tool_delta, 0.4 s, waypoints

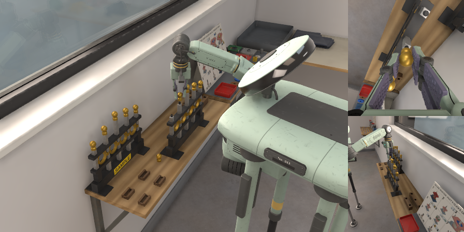R 28 805 1424, 0 99 14, -100 0 -3, 22. Base. Camera 1096, 0 55 84, 100 0 0

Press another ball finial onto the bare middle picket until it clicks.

R502501522499499499478 B500500500
